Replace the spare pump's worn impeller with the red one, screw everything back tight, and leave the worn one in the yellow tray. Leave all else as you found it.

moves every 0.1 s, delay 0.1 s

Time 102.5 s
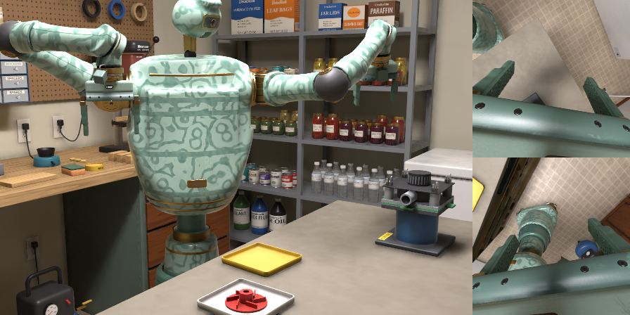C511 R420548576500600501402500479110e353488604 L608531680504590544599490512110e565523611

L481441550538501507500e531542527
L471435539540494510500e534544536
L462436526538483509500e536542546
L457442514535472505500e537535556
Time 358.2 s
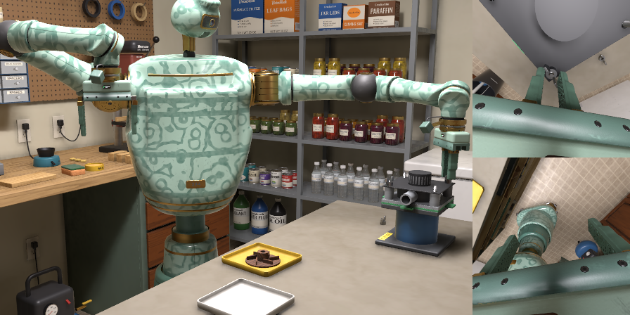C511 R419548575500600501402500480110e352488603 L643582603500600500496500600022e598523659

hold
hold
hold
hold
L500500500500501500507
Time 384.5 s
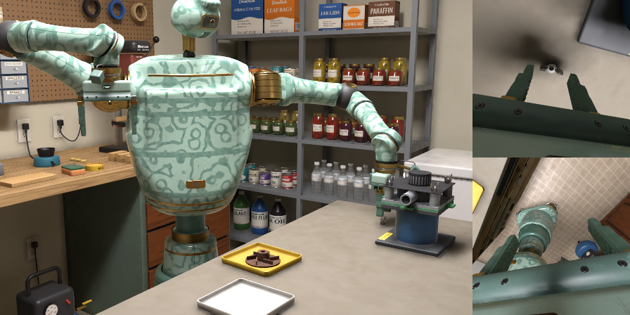C511 R419548575500600501402500480110e352488603 L611620642500600500440500420054e593533705

L500512500e506492488
L500514500
L500512500
L500508500500500500500
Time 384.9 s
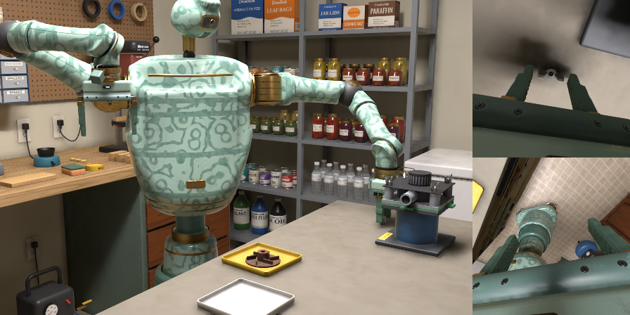C511 R419548575499600501402500480110e352488603 L611625642500600500439500420054e595530700

Le503496494
hold
L500500500
hold
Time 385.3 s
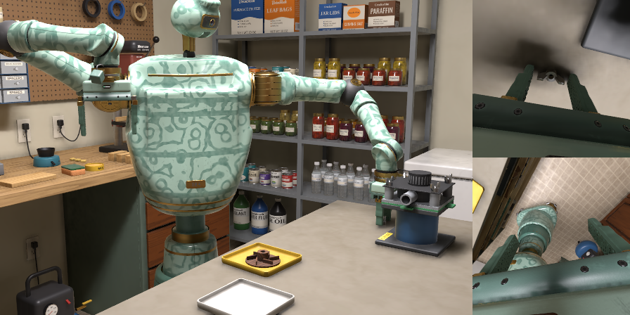C511 R419548575500600501402500480110e352488603 L612626642500600500439500420054e596529699

L500500500500500500479
hold
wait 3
L500499501500500500494
hold
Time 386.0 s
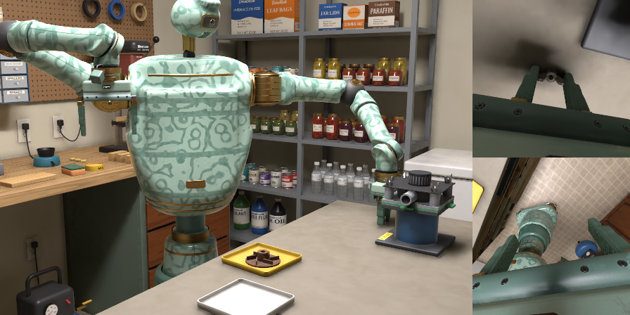C511 R419548575500600501402500480110e352488603 L612626642500600500439500420039e596529699

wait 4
L499500500
hold
L499499500
hold
hold
L500493500
L500484500
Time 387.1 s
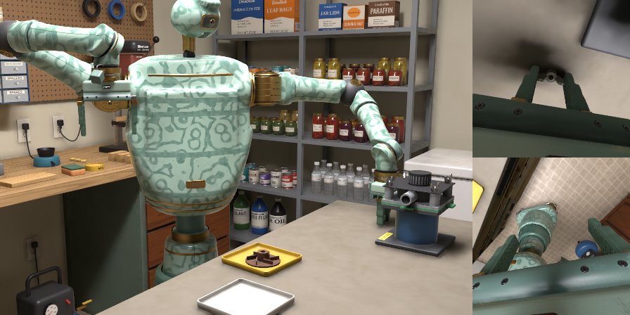C511 R419548575500600501402500480110e352488603 L611626642500600500439500420039e596529700

L500471500
L500460499
L500452497500499501500e493498516
L501446496500498501500e494498512
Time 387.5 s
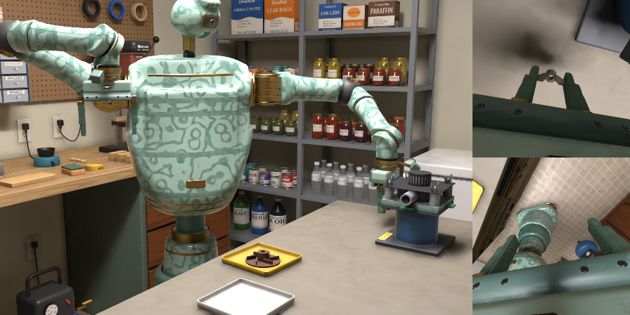C511 R419548575500600501402500480110e352488603 L611612642500600500440500420039e593528707

Re500498501 L502445493501496500500e498495505
L503445490501495500500e501493497
L505447486501493501500e504496492
L507449481501489501500
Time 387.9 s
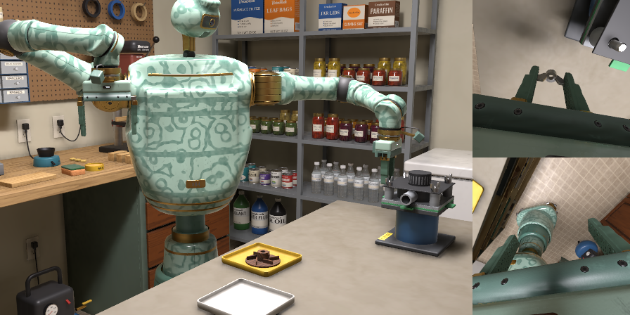C511 R419548575499600501402500480110e353488603 L613588638501600500445500417039e593526707

L510455472501484500500
L512465466500480500500
L512484466500481500500
L511500471500484500500
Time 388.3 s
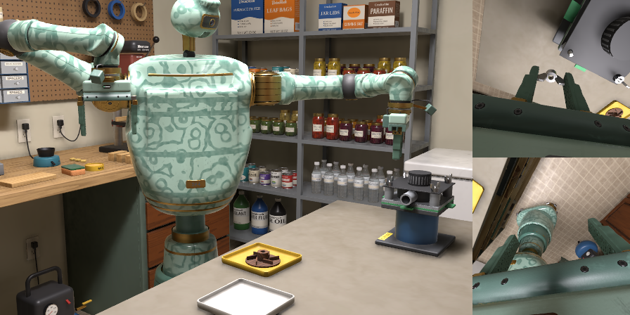C511 R419548575499600501402500480110e353488603 L617571626500600500467500406039e598524693

L506510484500491499500
L501512496500497499500
L500508500
hold
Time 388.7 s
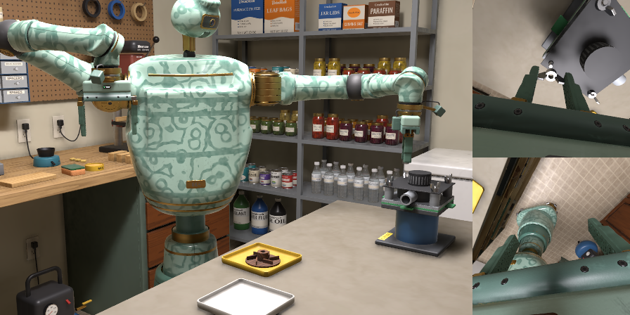C511 R419548575499600501402500480110e353488603 L619575621500600500478500402039e599524689

hold
hold
hold
L500501501
L500504501
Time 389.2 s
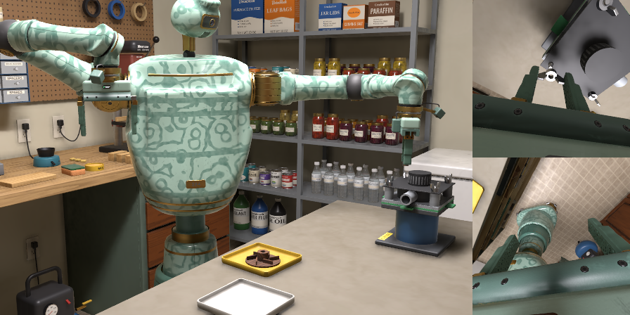C511 R419548575500600501402500480110e352488603 L620575620500600500478500402039e599524689

L500505501
L500505500
L499505500
L499505500
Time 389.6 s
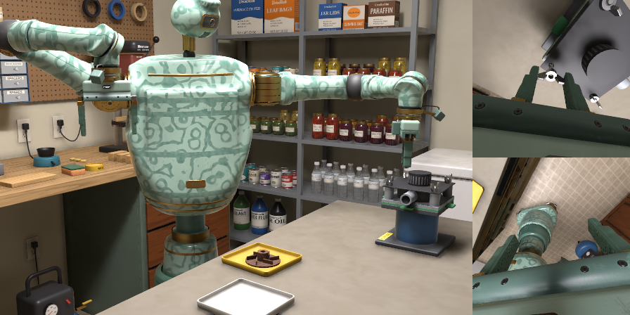C511 R419548575500600501402500480110e353488603 L620577621500600500478500402039e598524689

L500505501
L500506501
L500506501
L500505500
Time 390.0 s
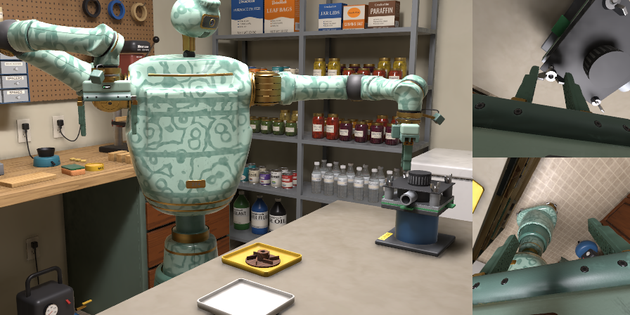C511 R419548575500600501402500480110e353488603 L620580621500600500478500402039e598524690

L500505500
L500505500
L500505501
L500504501
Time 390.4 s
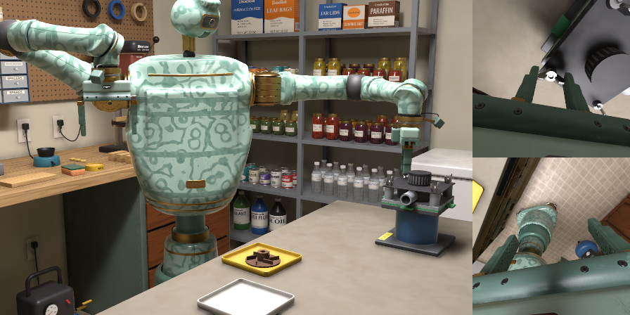C511 R419548575500600501402500480110e353488603 L620582621500600500478500402039e598524690

L500503500
hold
L500500500
hold
hold
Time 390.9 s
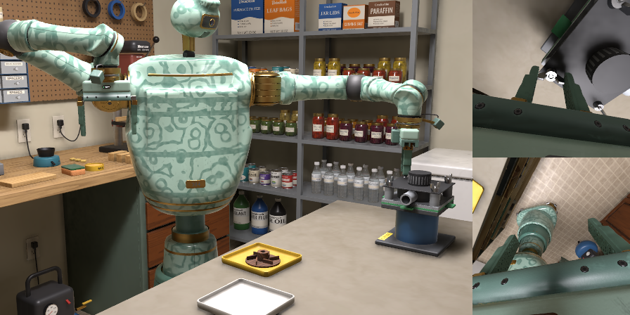C511 R419548575500600501402500480110e353488603 L619583621500600500478500402039e598524690

hold
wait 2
L500500500500519500500
L500501500499538500500
L500501500499546500500
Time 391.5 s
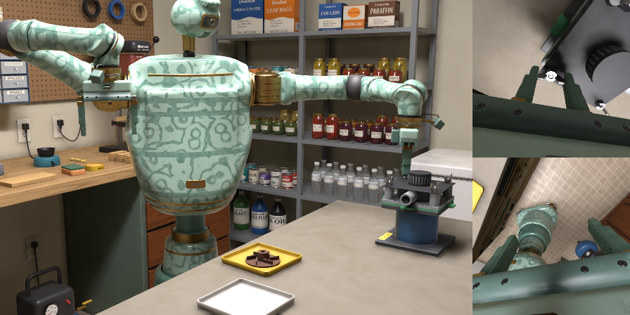C511 R419548575500600501402500480110e353488603 L619583621500600500459500409039e598524690

L500501501499546500500
L500501501499546501500
L500501501499543501500
L501501501499527501500
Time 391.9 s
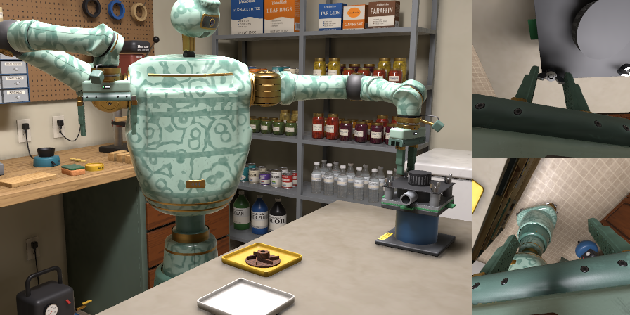C511 R419548575500600501402500480110e352488603 L619583620500600500411500455039e598524690

L501501501500510501513
hold
hold
hold
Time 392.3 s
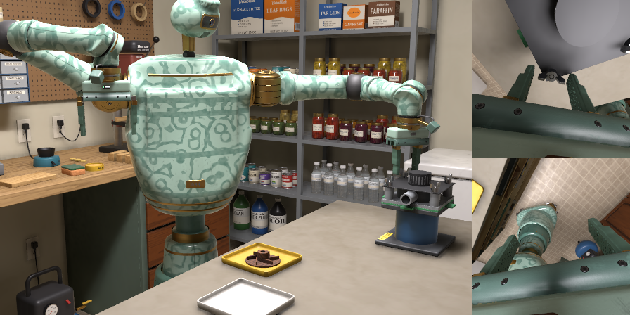C511 R419548575499600501402500480110e353488603 L620583621500600500405500470052e598524689

L499498500
L499492500
L500487501500501500500
L500486502500502500500
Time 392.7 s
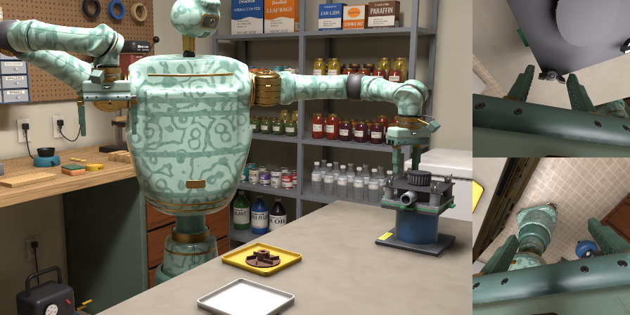C511 R419548575500600501402500480110e353488603 L619581621500600500405500470052e598524690

L500488503500505500500
L501493507500513500500
L501497511499520500460
L501500511500521500460
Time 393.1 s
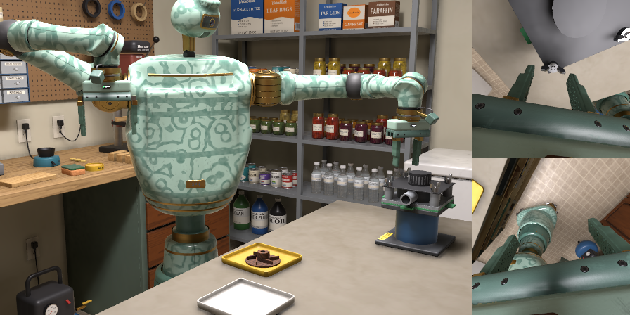C511 R419548575500600501402500480110e353488603 L620577623500600500401500484051e598523693

L501500509500517500463
L500500505500510500500
hold
hold
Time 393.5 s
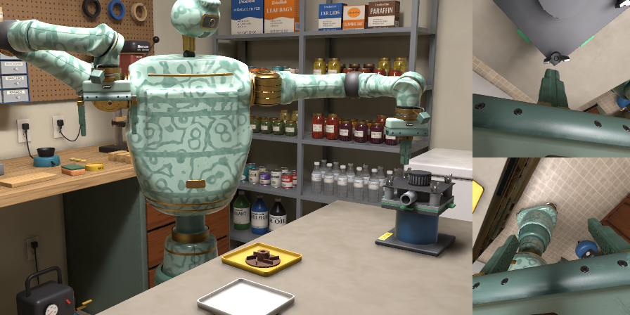C511 R419548575500600501402500480110e353488603 L620577626500600500400500504000e597523694

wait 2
L500504501
L500509501
L501508501
L503505500
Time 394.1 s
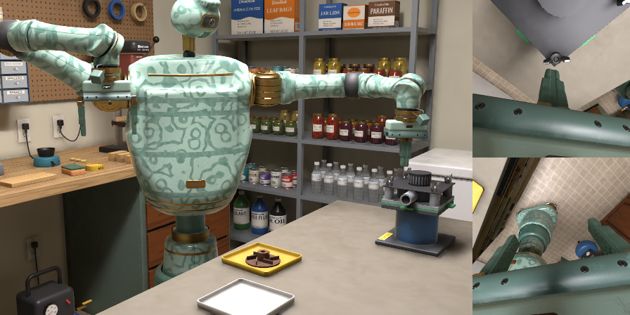C511 R419548575500600501402500480110e353488603 L620579626500600500400500504000e597523695

L505502498
L508501495
L509500488
L507499483
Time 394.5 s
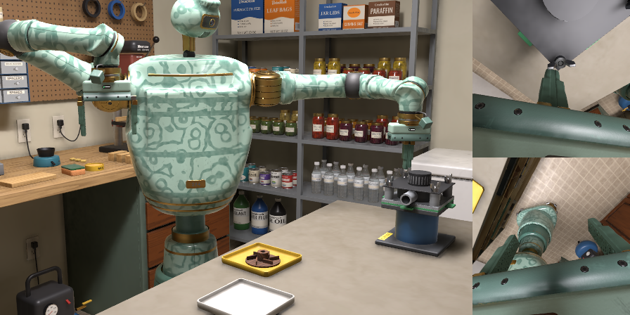C511 R419548575500600501402500480110e353488603 L623580625500600500400500504000e598523691

L501500480500500500500
L494500480
L486500486
L480499494
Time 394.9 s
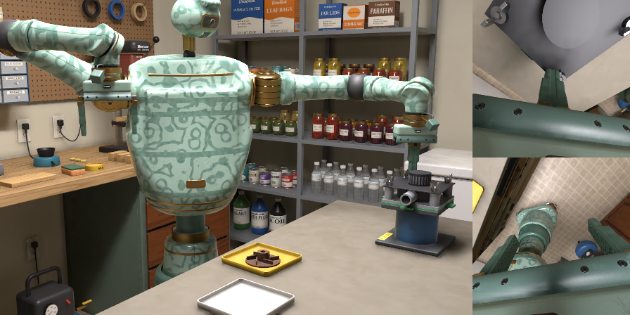C511 R419548575499600501402500480110e353488603 L622581617500600500400500504000e599524685

L479499503
L481499510
L488499516
L496500520e497500520
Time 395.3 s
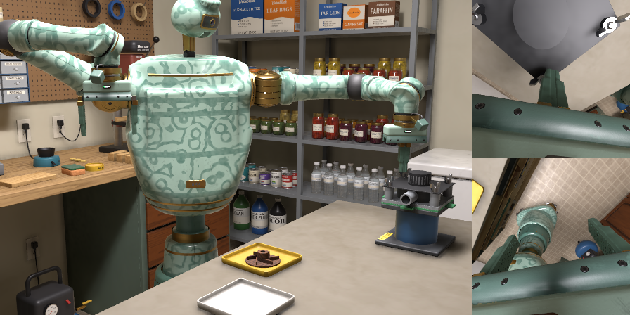C511 R419548575500600501402500480110e352488603 L615580618501600500400501504000e598523690

L505500521e497501517
L513499518e498501512
L518500509
L521501501
